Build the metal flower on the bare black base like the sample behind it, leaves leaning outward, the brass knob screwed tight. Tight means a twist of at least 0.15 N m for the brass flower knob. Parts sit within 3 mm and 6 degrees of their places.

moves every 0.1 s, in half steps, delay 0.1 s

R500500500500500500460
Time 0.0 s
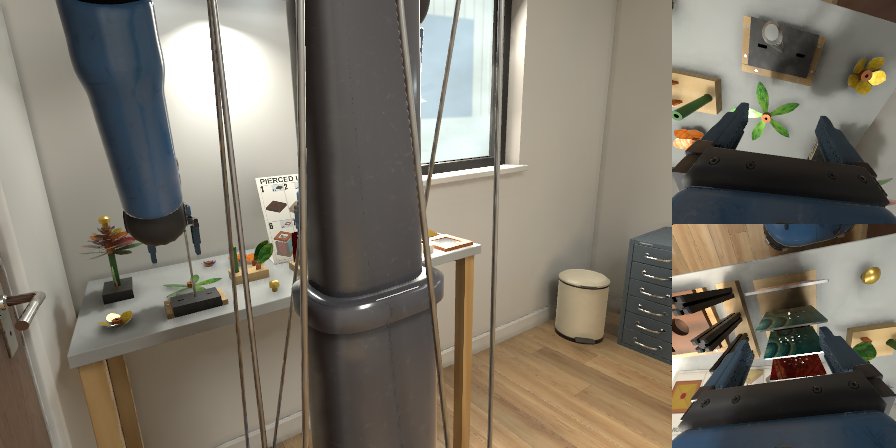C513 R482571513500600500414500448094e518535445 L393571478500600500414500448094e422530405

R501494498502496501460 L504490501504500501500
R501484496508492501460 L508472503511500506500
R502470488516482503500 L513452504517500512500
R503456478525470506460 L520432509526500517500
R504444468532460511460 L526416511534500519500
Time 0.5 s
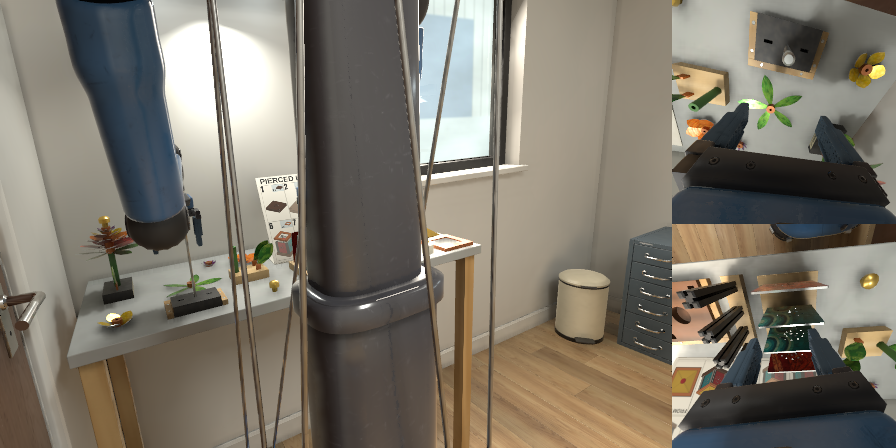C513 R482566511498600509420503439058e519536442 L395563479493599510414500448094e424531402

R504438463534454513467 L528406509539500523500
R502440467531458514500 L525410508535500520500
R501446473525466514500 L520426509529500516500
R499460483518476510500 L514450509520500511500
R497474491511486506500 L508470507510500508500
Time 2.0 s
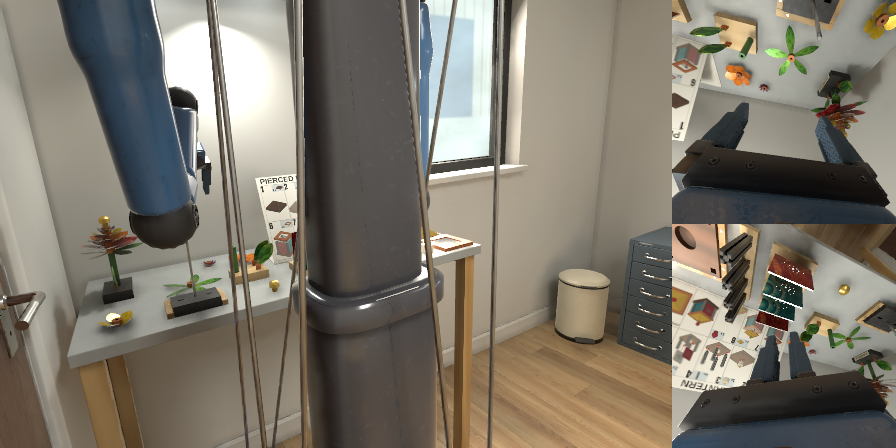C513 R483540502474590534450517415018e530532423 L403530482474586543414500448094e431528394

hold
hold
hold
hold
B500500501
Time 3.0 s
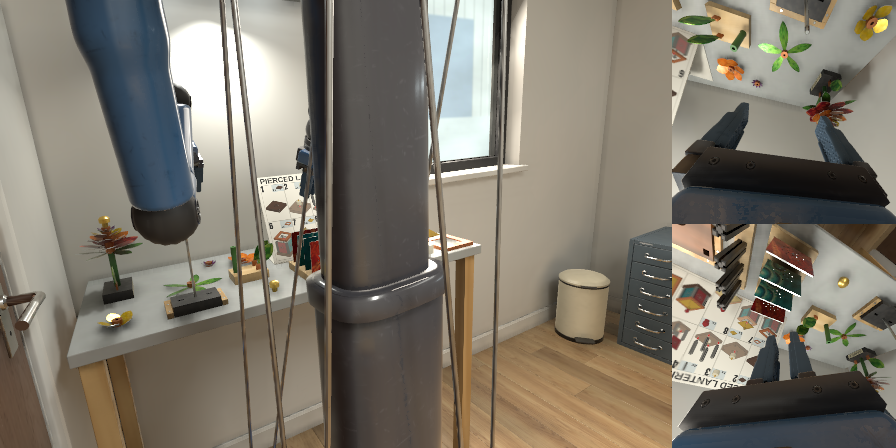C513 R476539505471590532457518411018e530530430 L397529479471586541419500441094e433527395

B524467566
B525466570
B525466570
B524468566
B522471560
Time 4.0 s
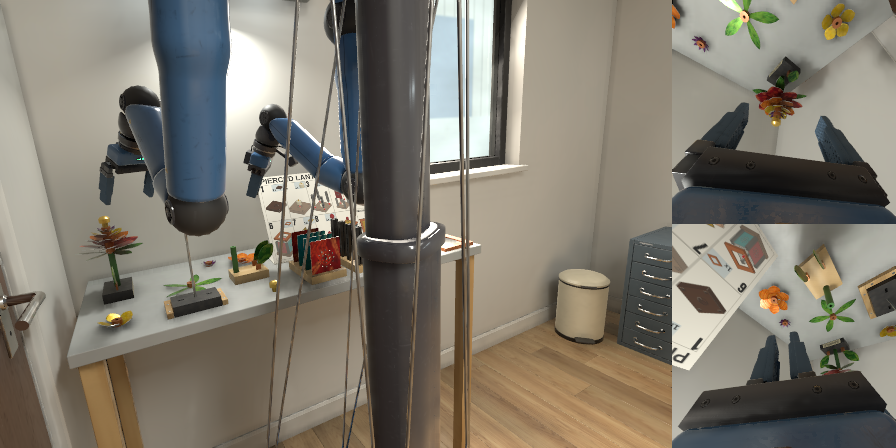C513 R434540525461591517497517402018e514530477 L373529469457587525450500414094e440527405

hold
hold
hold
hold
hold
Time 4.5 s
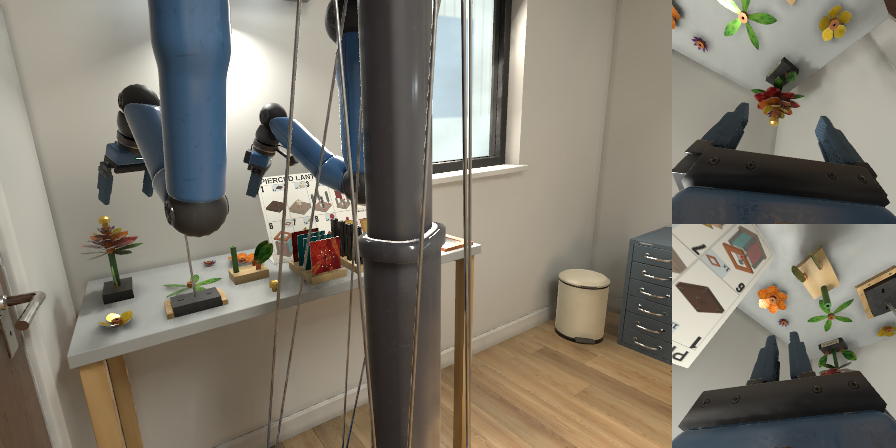C513 R435539523461590517497518402018e514530477 L374529468457586525449500414094e440527405

hold
hold
hold
R508514490497492497500
R514534484494484492500
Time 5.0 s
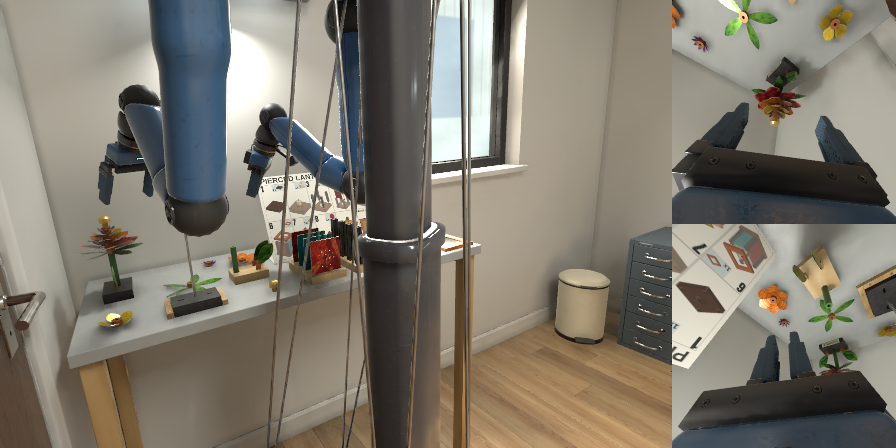C513 R435540524461590517497517402018e514530477 L374529468457586525449500414094e440527405

R523556476493474489500
R530574466490466486500
R535584459490458484500
R534586461491454482500
R525574468493460483500
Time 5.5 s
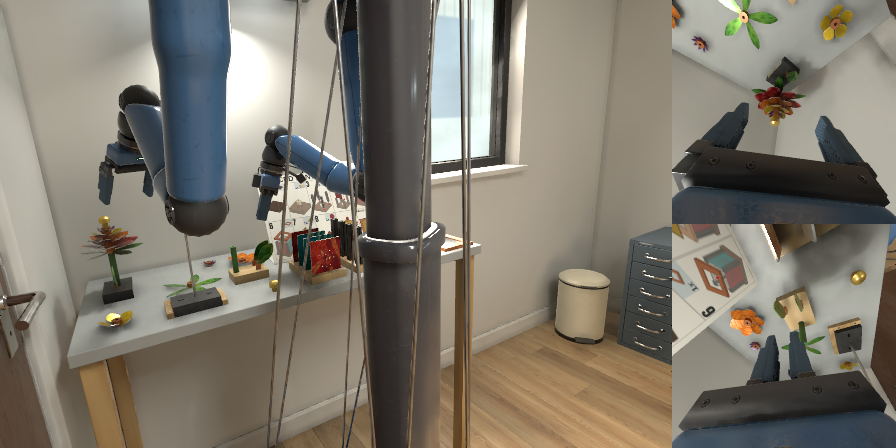C513 R442559515471596498530508405018e520529473 L374529469457586525449500414094e440527405

R515556480494472485500
R508536490497484491500
R502520494499492496500
R501510498499496497500
R501506498
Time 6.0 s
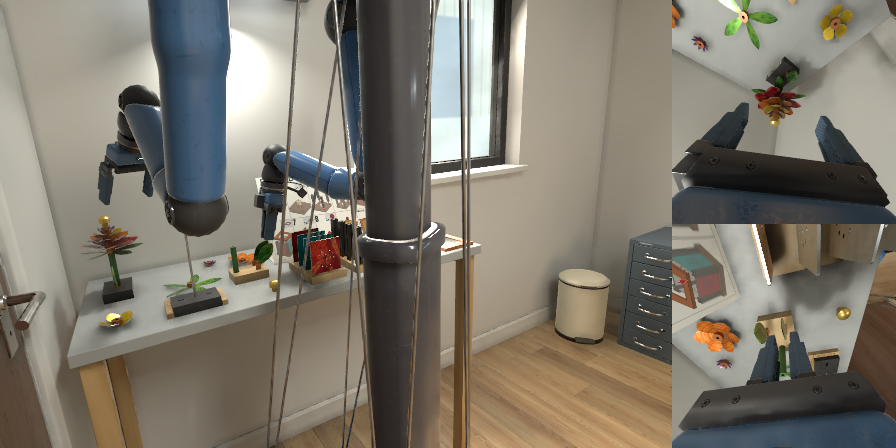C513 R445571511481598490549500413018e521529472 L374529469457587525449500414094e440527405

hold
hold
hold
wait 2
R496516499
R492534497
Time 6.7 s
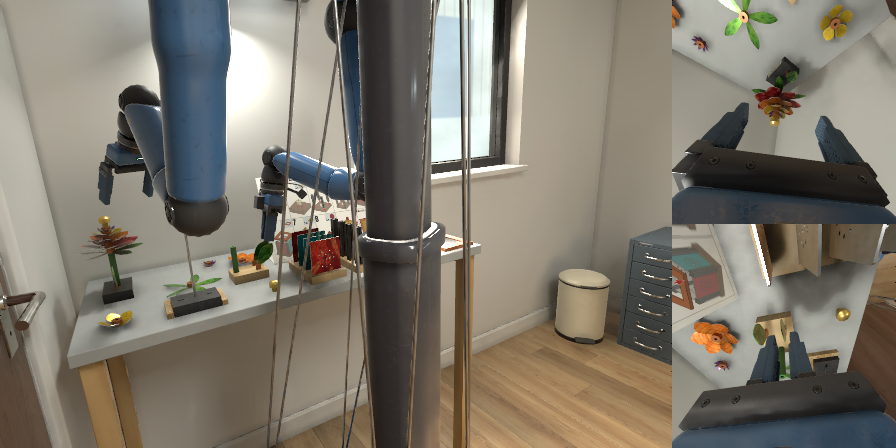C513 R445572511482598490549500413018e521529472 L374529468457586525449500414094e440527405

R491544497
R491548495
R493538496
R496524499
R498510499
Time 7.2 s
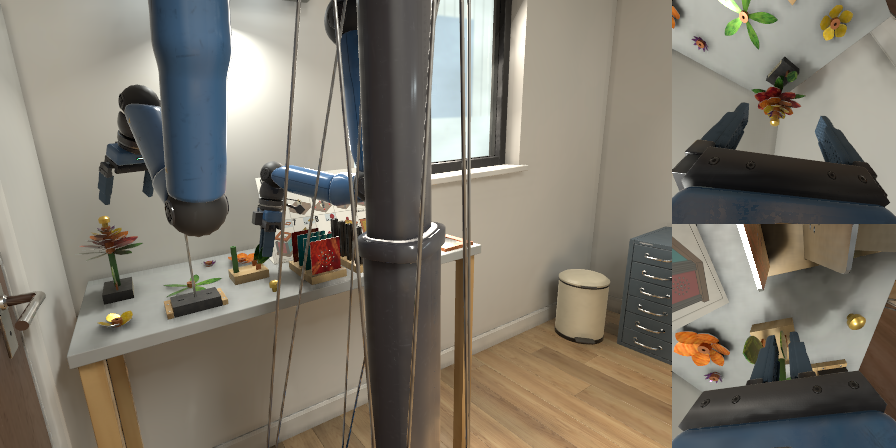C513 R443583510482598489549500413018e521529473 L374529468457586525449500414094e440527405

hold
hold
R500500500502500501482
hold
hold
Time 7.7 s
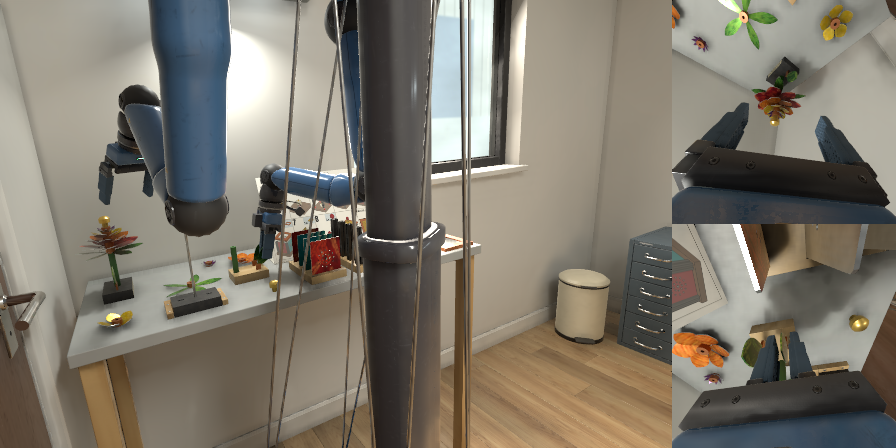C513 R443584510482598490549501413018e521529473 L374529468457586525449500414094e440527405

hold
hold
hold
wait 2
R500480500
R499460496
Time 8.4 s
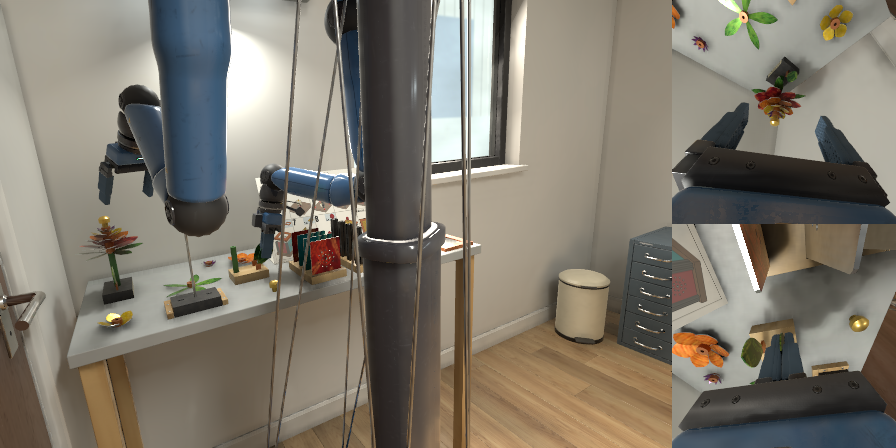C513 R443583510482598490549500413005e521529473 L374529468457586525449500414094e440527405

R490460473
R478468444
R466472419499500502500
R450476402501500503500
R435492396
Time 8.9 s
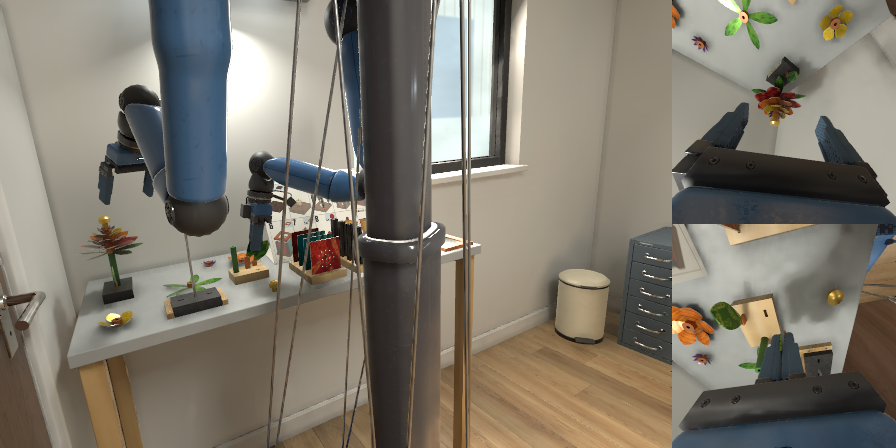C513 R437574496481598491549502413005e523529474 L374529468457586525449500414094e440527405

R429506403498500499500
R437502416497500495500
R453494432
R471492453499498496500
R484492472
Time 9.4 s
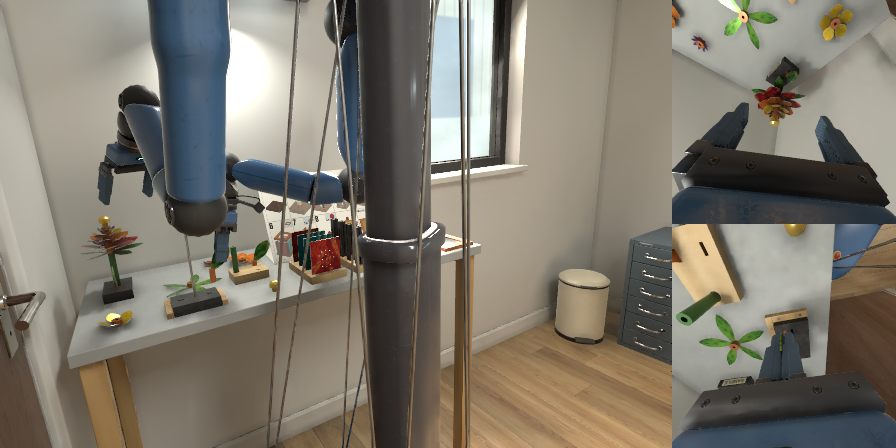C513 R421573473484598492549501413005e511530479 L374529469457587525449500414094e440527405

R492494485
R498498493
hold
hold
hold
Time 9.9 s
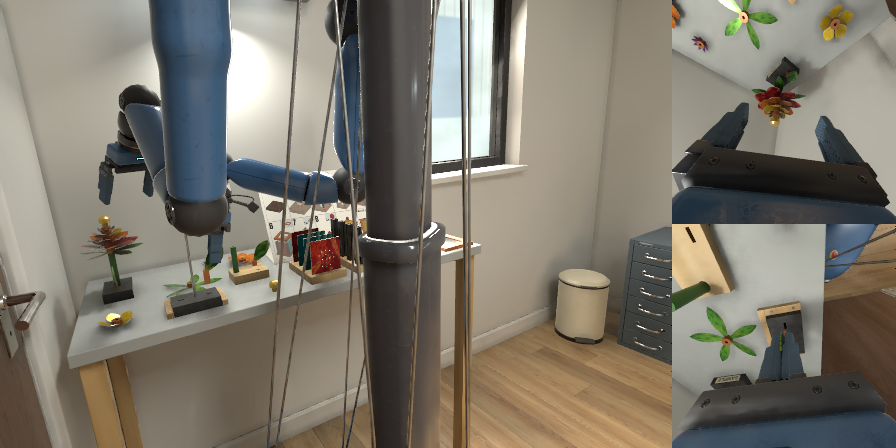C513 R420572470484598491549500413005e507530479 L374529468457586525449500414094e440527405

hold
hold
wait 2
R500512500
R501524498
R503526499
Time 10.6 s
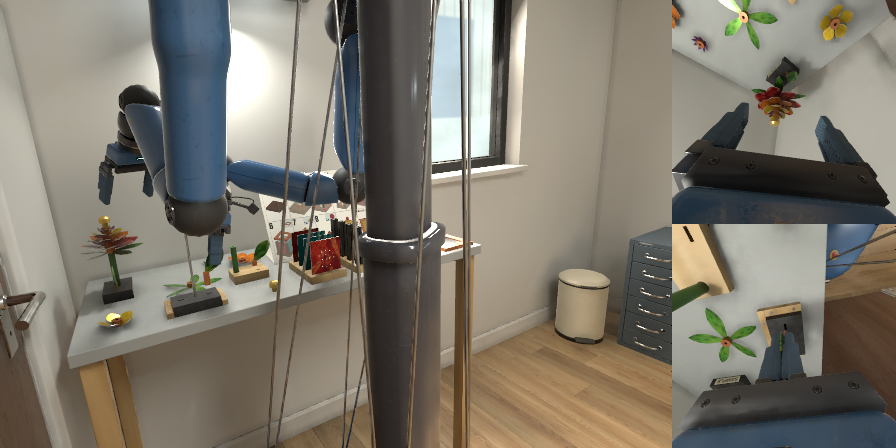C513 R420574470485598491549500413005e507530479 L374529468457586525449500414094e440527405

R502522501
R500518500
R500512500
R500506500
hold
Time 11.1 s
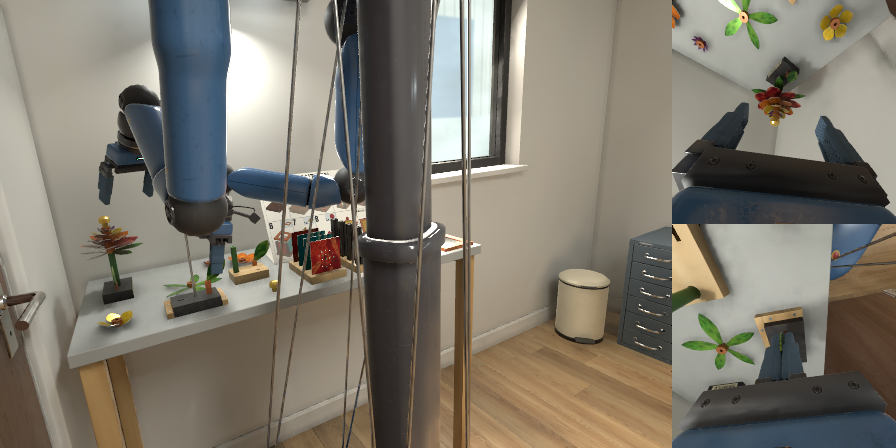C513 R420579470485598491549500413005e508530479 L374529468457586525449500414094e440527405

hold
R500506500
R500514500
R500514500
R500510500
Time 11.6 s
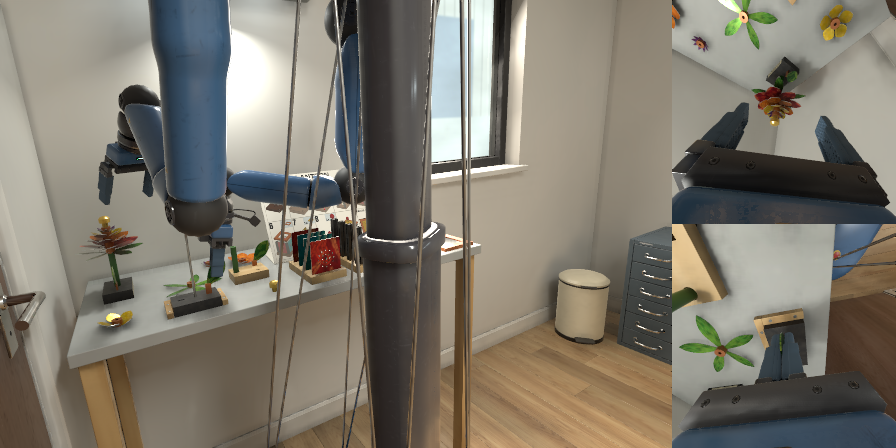C513 R420582470485598491549500413005e509530479 L374529468457586525449500414094e440527405

R500506500
hold
hold
R500500500500500500513
hold
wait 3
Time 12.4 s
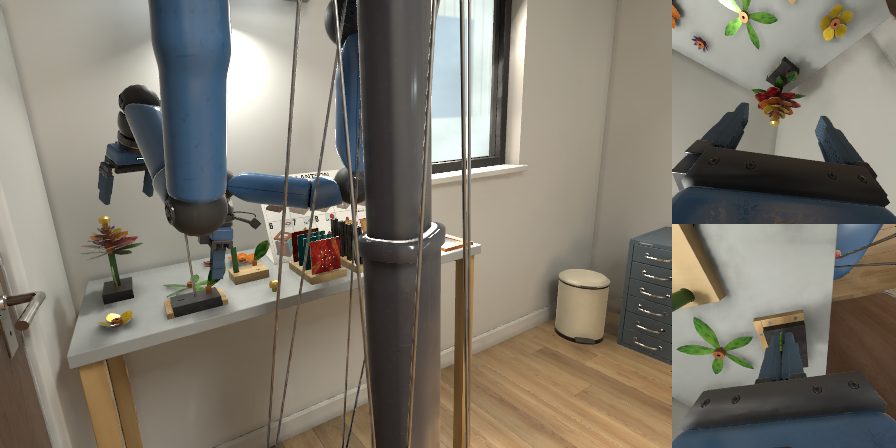C513 R420583470485598491549500413007e509530479 L374529468457586525449500414094e440527405

hold
hold
hold
R504480501
R508460503
R509450505
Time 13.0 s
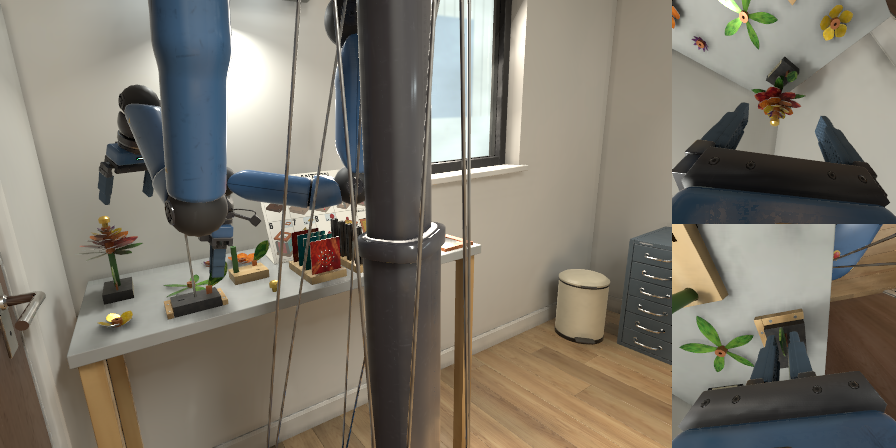C513 R420580470484598491549500413018e509530479 L374529468457586525449500414094e440527405

R511446510
R519452532
R525460557499500502500
R536464577
R545466593499500502500
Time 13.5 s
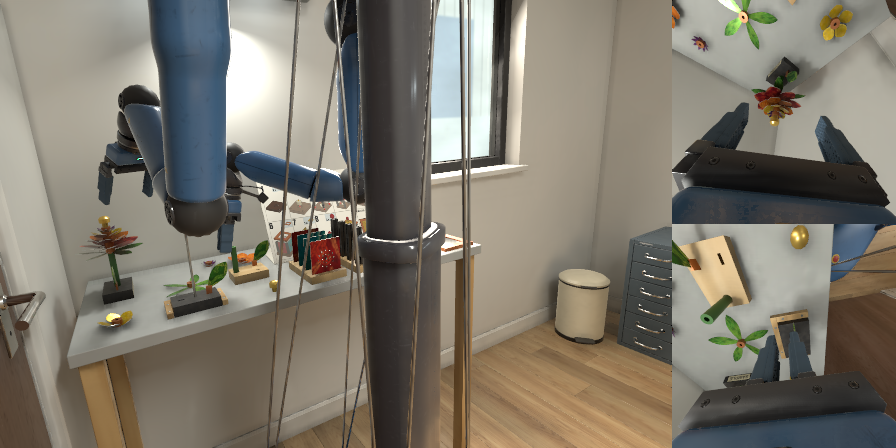C513 R426567479483598491549500413018e512530479 L374529468457586525449500414094e440527405

R548478602
R548496604
R541508604500502500500
R534516600
R525524584
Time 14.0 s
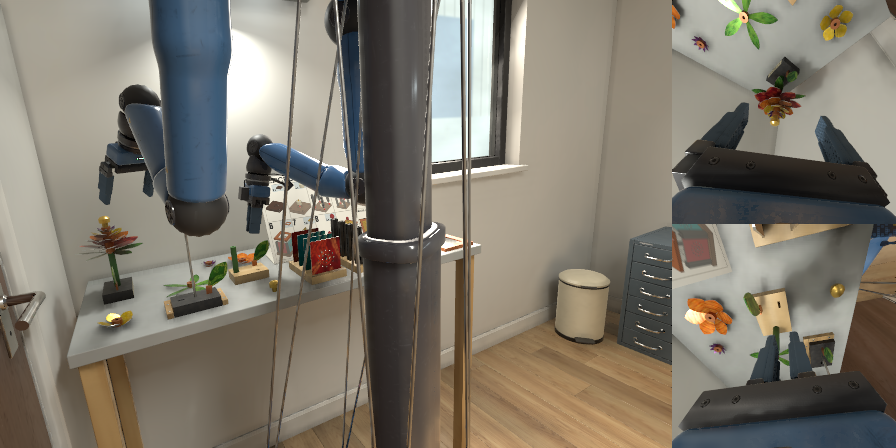C513 R438564507482598490549500413018e516530477 L374529468457586525449500414094e440527405

R515528564
R505526537
R501520515
R501514504500500500500
R498508499
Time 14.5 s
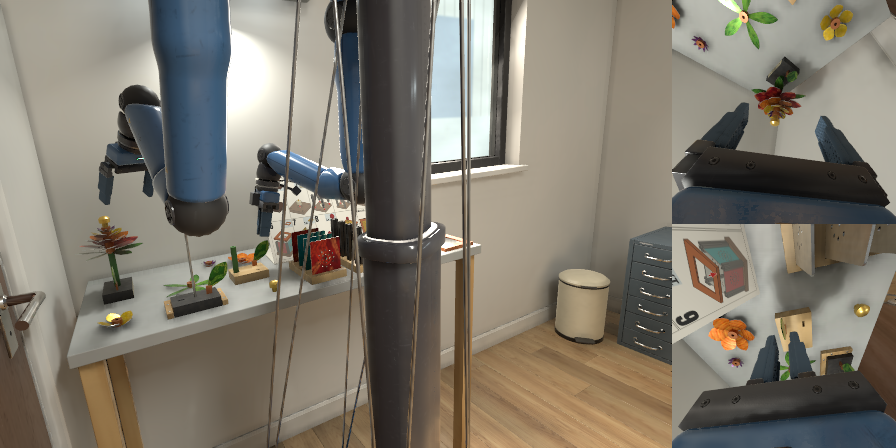C513 R441570520482598490549500413018e513530478 L374529469457586525449500414094e440527405

hold
R500500500
hold
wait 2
R496516499
R493534496
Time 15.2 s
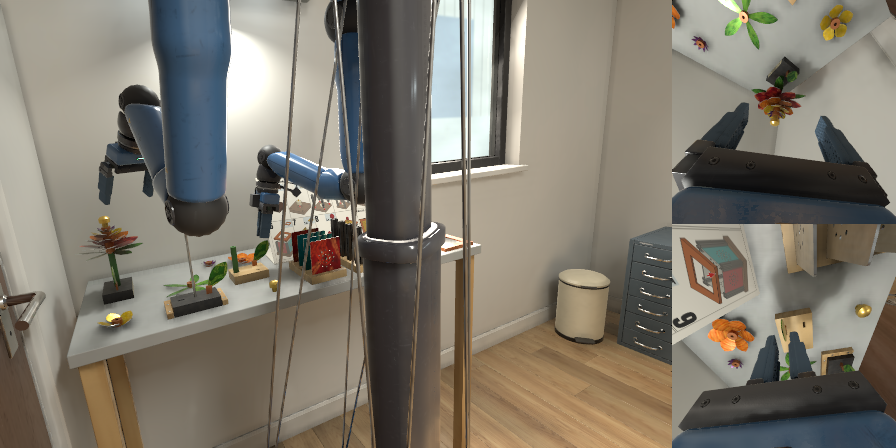C513 R440572520482598490549500413018e513530478 L374529468457586525449500414094e440527405

R491546495
R491548495
R493538496
R496524499
R498512499
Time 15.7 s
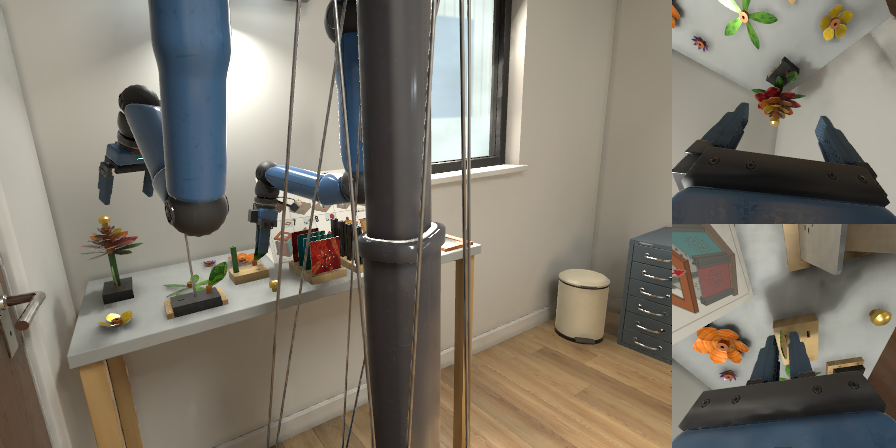C513 R438583518482598490549500413018e513530478 L374529468457586525449500414094e440527405

hold
hold
R500498500502500501482
hold
hold
hold
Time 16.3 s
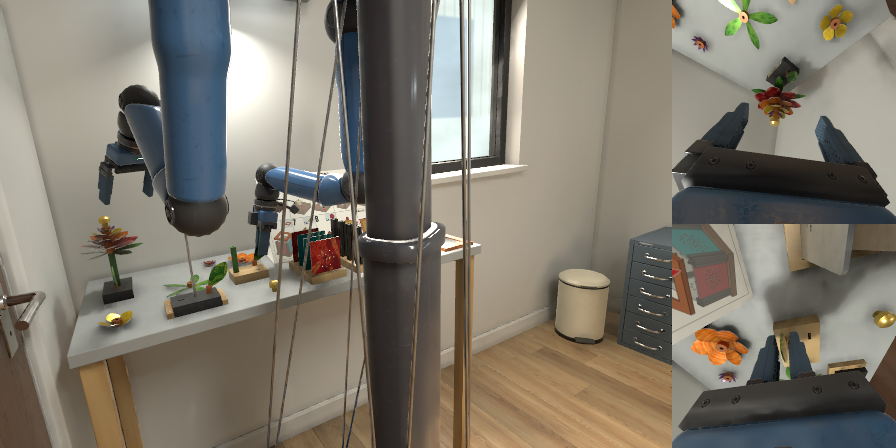C513 R438584518482598490549500413018e513530477 L374529468457586525449500414094e440527405

hold
hold
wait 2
R500480500 L511510487499500497500
R498462499500502500500 L524524472497500497500
R484456492500518500500 L538538456496500494500
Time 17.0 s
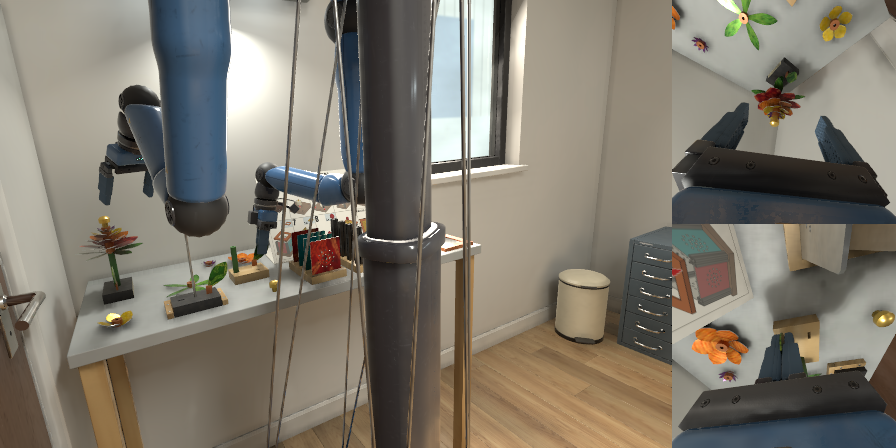C513 R438582518482598490549500413005e513530477 L375530467457587525449500414094e441527404

R463454484499536502500 L549548440495500490500
R449456477500552500500 L559558429494500487500
R437458473500564500500 L564564422492500487500
R432462469498570499500 L564566420492500487500
R432466469498574499500 L566566423492500485500
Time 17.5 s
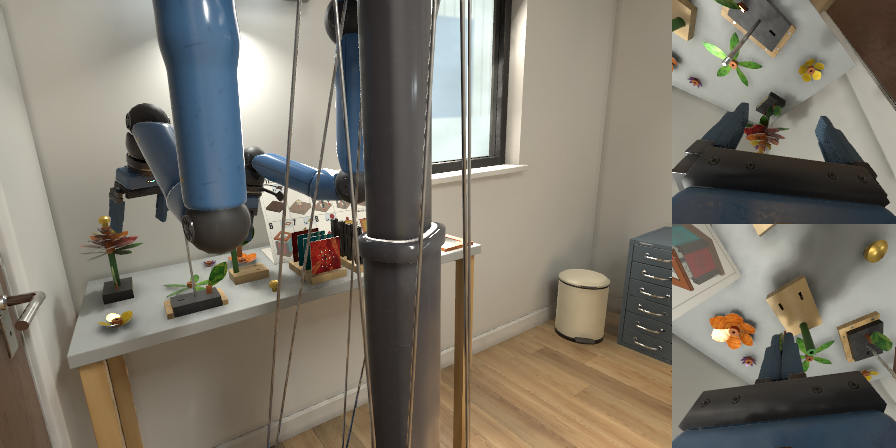C513 R427570514480598498512501401005e509530480 L389544451466592520449500414094e455530387

R436470470500574500500 L566564423490500484500
R440474470500574500500 L566564423490500486500
R443478469498572499500 L565562425492500487500
R447484468498572499500 L563560424494500487500
R452490467498574499500 L555552434495500490500
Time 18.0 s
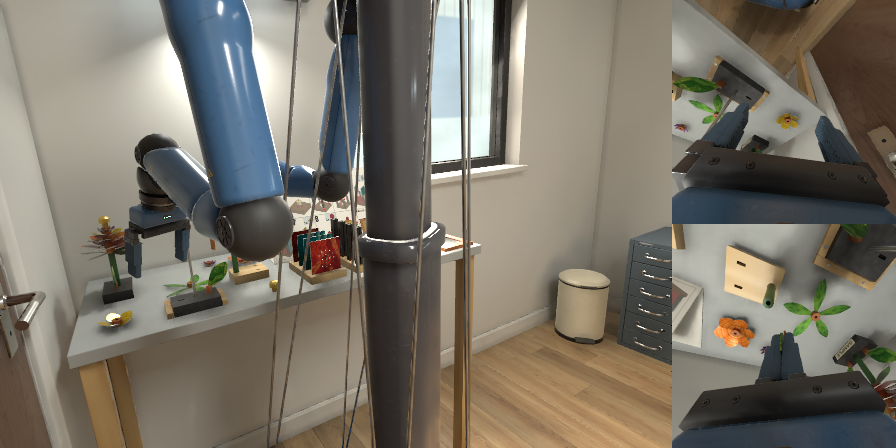C513 R410562505484598511445501416005e494528483 L407562429478597513449500414094e475526368

R457494465500574500500 L544542449494500492500
R463500460500572500500 L528528465
R468506458497572501500 L517516480499500497500
R473508453497574501500 L509508492
R480508447500574500500
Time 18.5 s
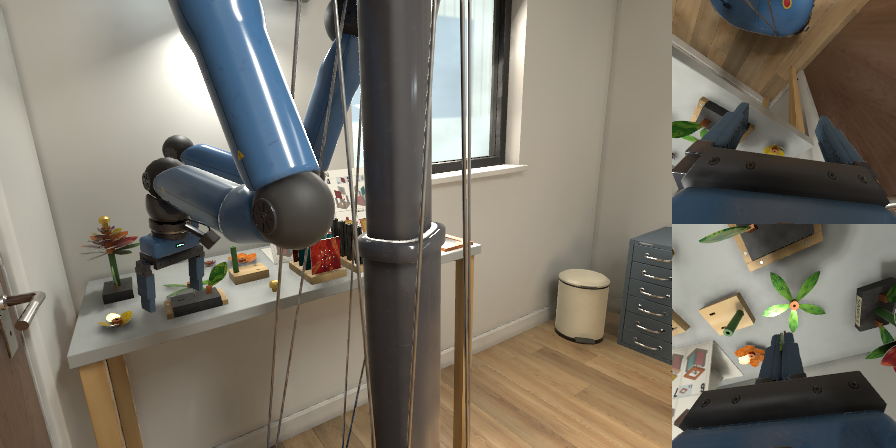C513 R398562494495598518404501472005e478524480 L418572417485598509449500414094e488520360

R487508439500572500500
R493508432499572502500
R498508430499572502500
R502508425497572501500 L500498500
R502510423497572501500
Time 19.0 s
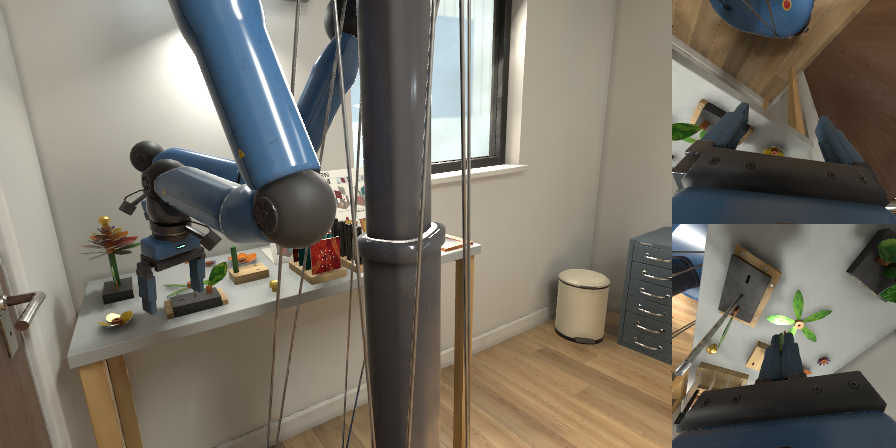C513 R395564477508598517408500540005e469519475 L418573416485598509449500414094e488520359

R502512423499570502500
R505518434499558502500
R504522449499544502500
R504522470499526502500
R502520486499512502500
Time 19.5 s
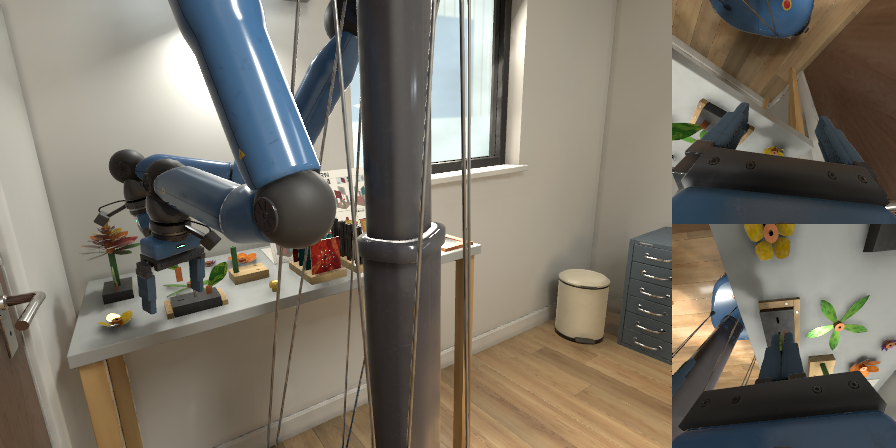C513 R396569458515598510446500584005e465517469 L418573416485598509449500414094e488520359

R502514494498504499500
R500506500
R497502501500500500500
R500500500
hold
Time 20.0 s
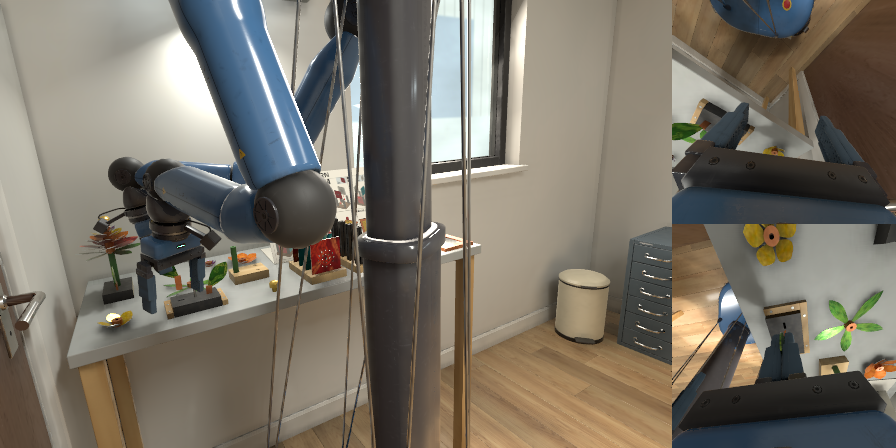C513 R396572456515599508451500587005e465517469 L418573416485598509449500414094e488520359

hold
hold
hold
hold
R500514500
R500526500
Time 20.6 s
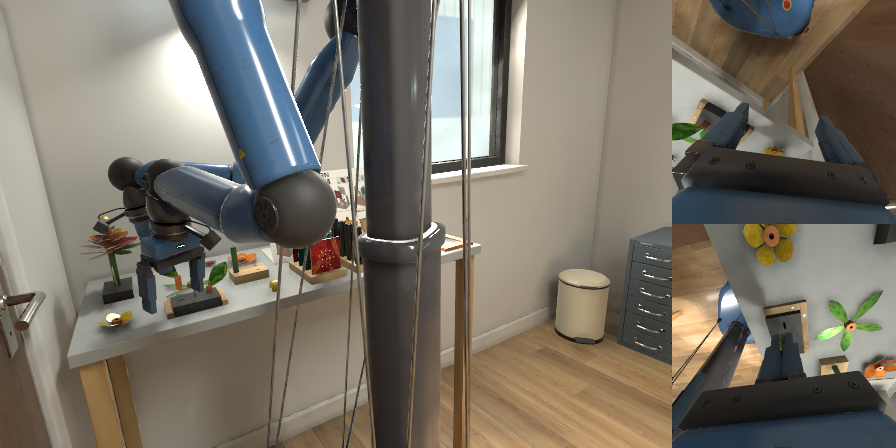C513 R396572456515599508451500587005e465517469 L418573416485598509449500414094e488520359

R500526500
R500522500
R500518500
R500514500
hold
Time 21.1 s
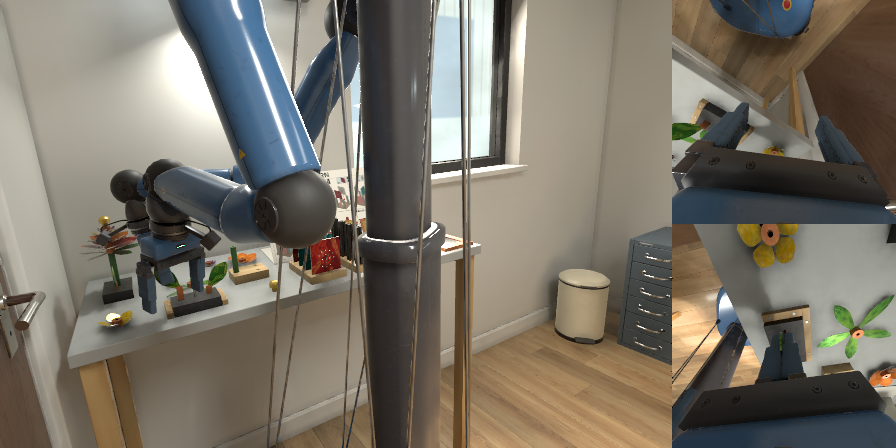C513 R396579456515598508451500587005e465517469 L418573416485598509449500414094e488520359

hold
hold
R500508500
R500514500
R500514500
R500510500
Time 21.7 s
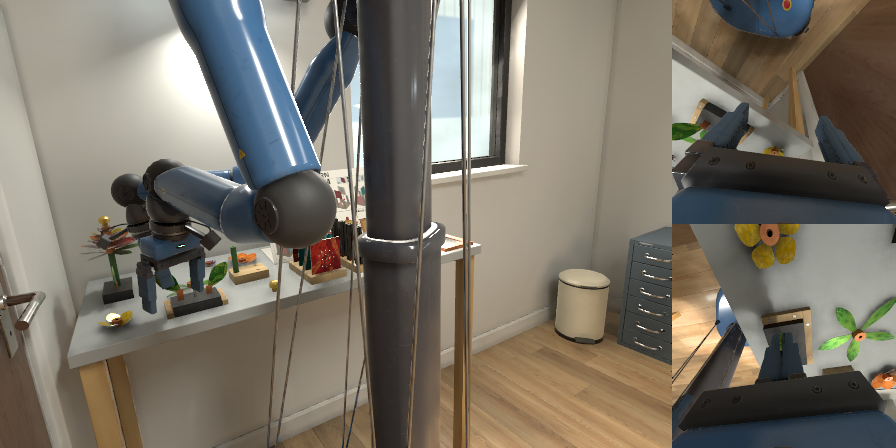C513 R396581456515598509451500587005e465517468 L418573416485598509449500414094e488520359

hold
R500500500
hold
hold
R500500500500500500513
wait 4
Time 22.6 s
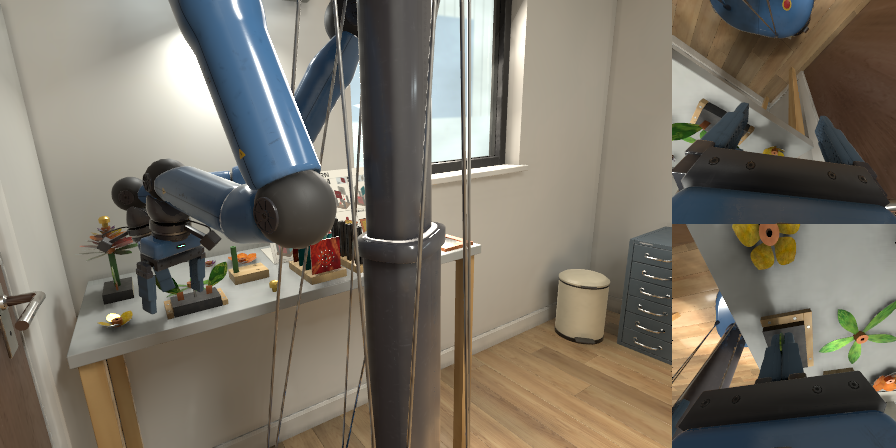C513 R396583456515598508451500587005e465517468 L418573416485598509449500414094e488520359

hold
hold
hold
R498480499 L501500498
R495458496500500500522
R491444497500498500500
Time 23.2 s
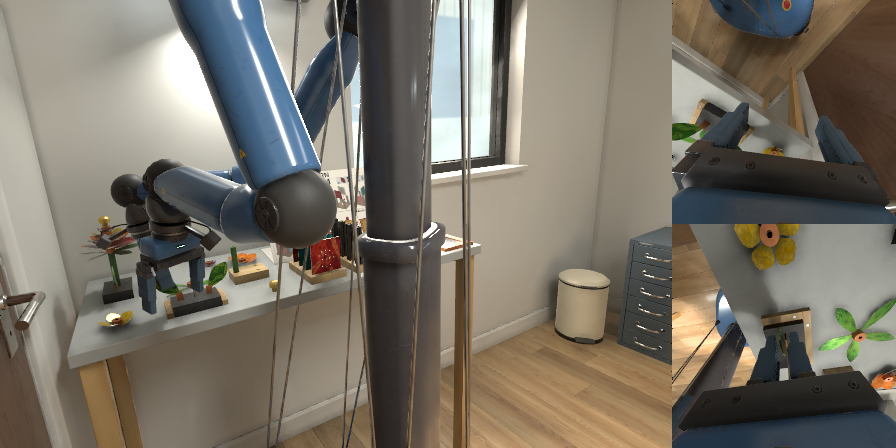C513 R396580456515599508451500587018e465517468 L418573416485598509449500414094e488520359

R489440503500494500500 L500500500
R488446523504476499500
R489458545508454496500
R493466561512440496500
R500470571518432497500
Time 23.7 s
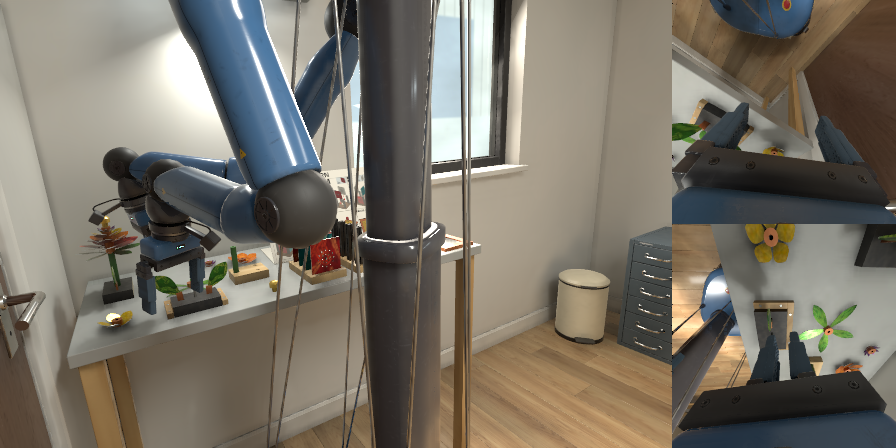C513 R392566462513598516430498572019e463515469 L418573416485598509449500414094e488520359

R512474573520428496500 L500500500
R523476571523428495500
R537480567525430494500
R546484564525430494500
R553492562525430495500
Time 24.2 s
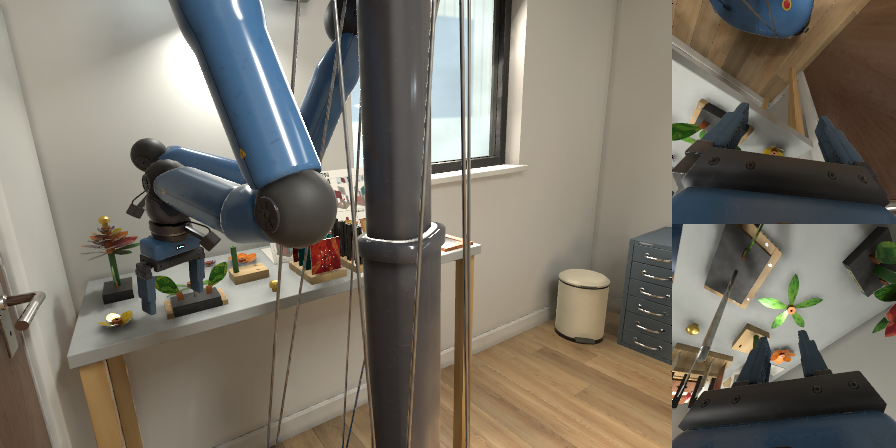C513 R398559482497592540401493511040e474522472 L418573416485598509449500414094e488520360

R559498557524430497500
R561506552523428499500
R563514546523428501500
R561522537520428504500
R558530530516428508500
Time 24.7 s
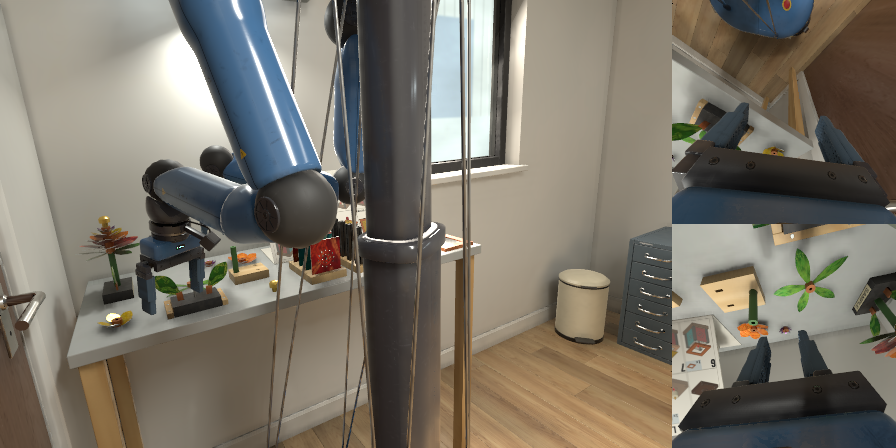C513 R415560496466582547417498444040e508530478 L418573416485598509449500414094e488520360

R551540523514428509500
R547546518511432512500
R534546511508442513500
R521542507505456510500
R507532504504472508500
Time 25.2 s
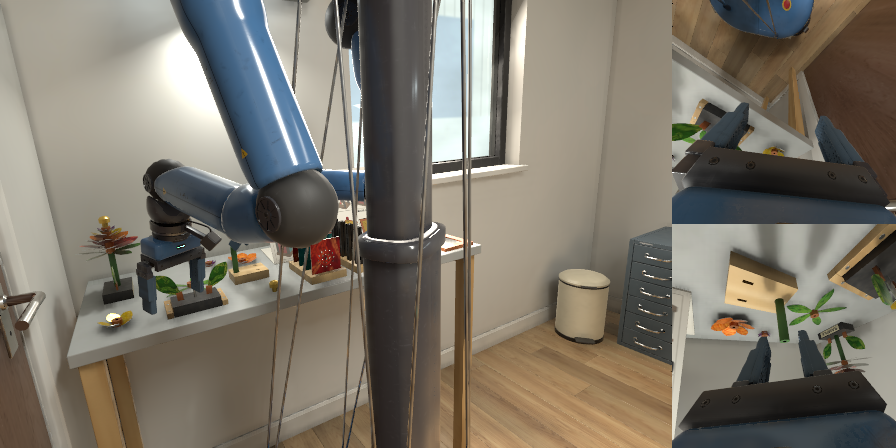C513 R427572502436573524465500406040e542525474 L418573416485598509449500414094e488520360

R497522503503484505500
R495514503
R495506503
hold
hold
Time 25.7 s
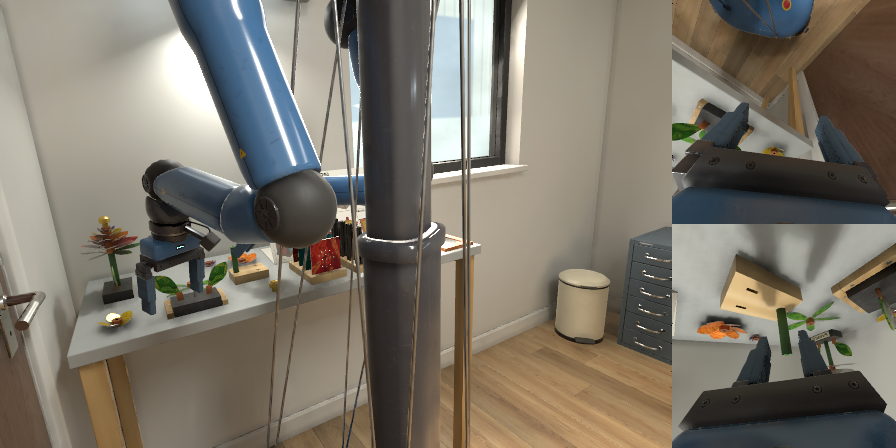C513 R427577502432571518475500403040e543524469 L418573416485598509449500414094e488520360

hold
R500500500
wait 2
R491510503
R479522506
R470528507
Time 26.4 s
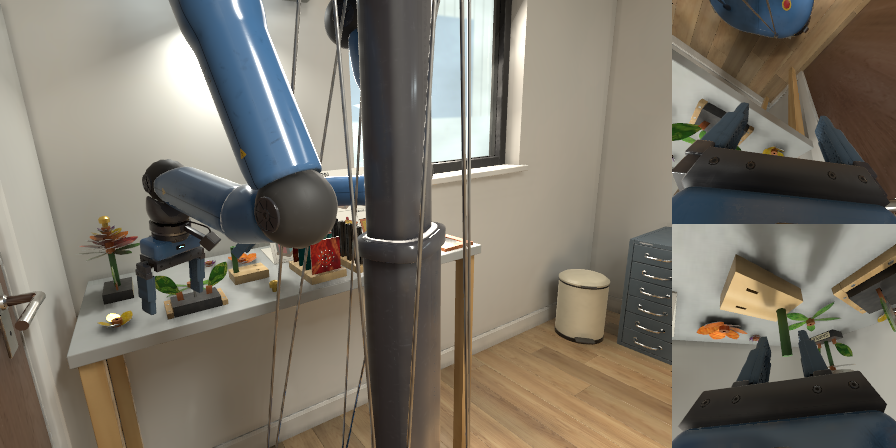C513 R426578503432571518475500403040e542524470 L418573416485598509449500414094e488520360

R468530506
R475524506
R486516504
R495508503
hold
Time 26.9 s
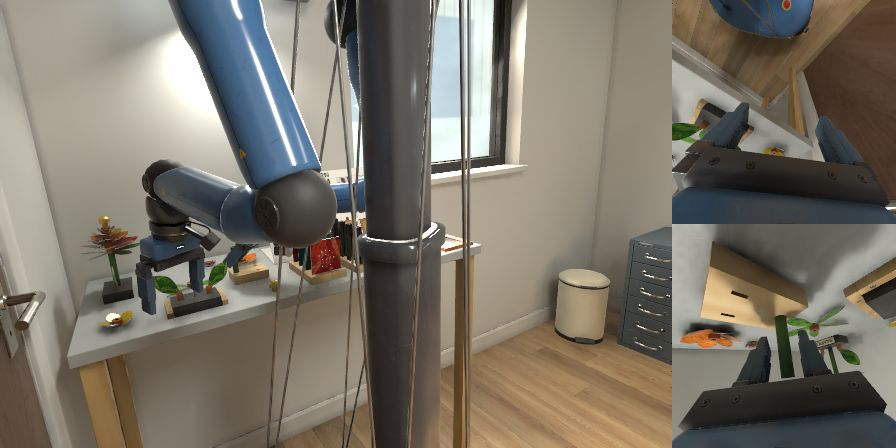C513 R419585504432571518475500403040e535527472 L418573416485598509449500414094e488520360

R500498500
R500498500500500500460
hold
hold
hold
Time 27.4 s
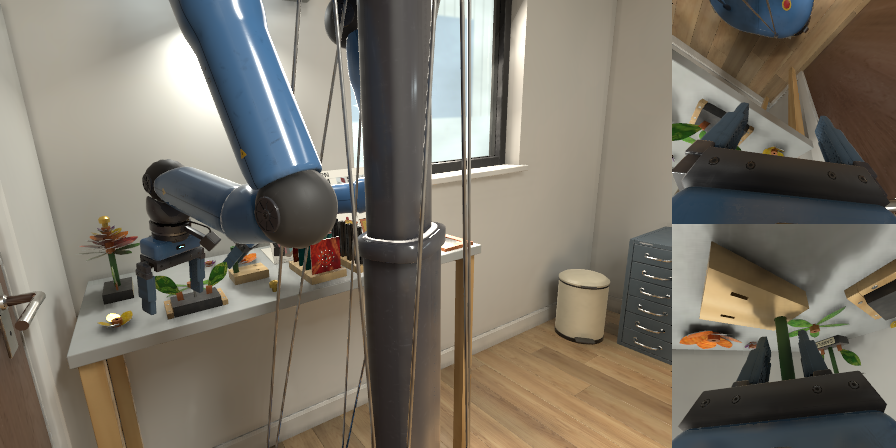C513 R419585505432571518475500403035e534527472 L418573416485598509449500414094e488520360

hold
hold
hold
hold
R500480500
R501460496500498500500
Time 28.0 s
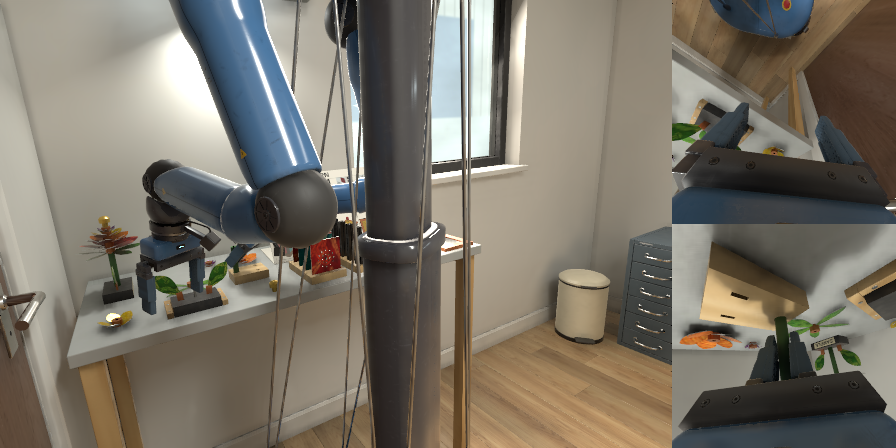C513 R419584505432571518475500403019e534527472 L418573416485598509449500414094e488520360

R506442481499496496500
R511426466497492489500
R513410454496484488500
R514402446497478491500
R511396442497468495500
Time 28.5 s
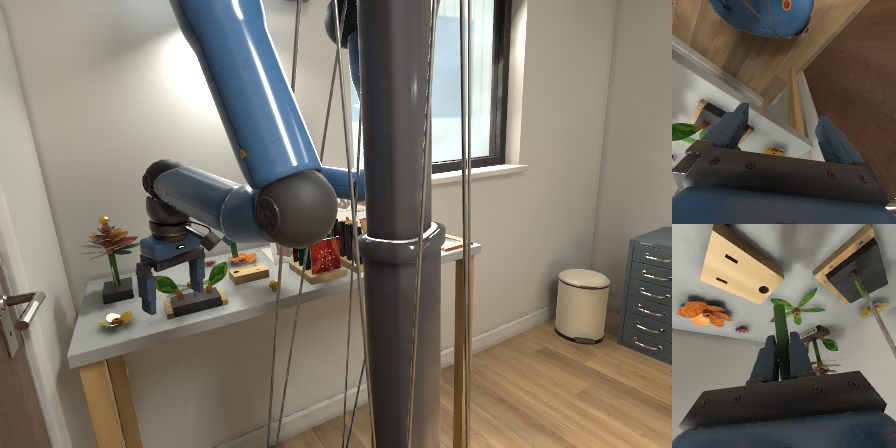C513 R422564496435576510484500401019e537526473 L418573416485598509449500414094e488520360

R505394441497458503500
R488402435498448512500
R467414426499444516500
R449436418498452514500
R439454417496464511500
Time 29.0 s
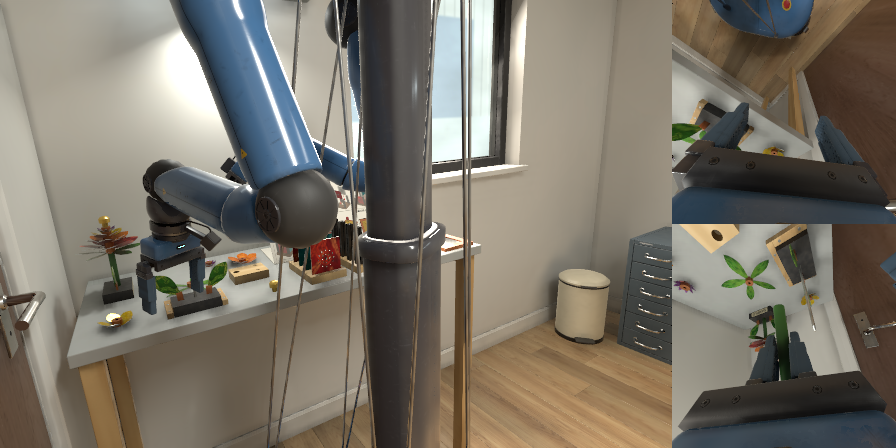C513 R419538478432571481527500404019e532528475 L418573416485598509449500414094e488520360

R443472429497476508500
R454482447499486504500
R470490465499492502500
R483496480499496502500
R491498489499498502500
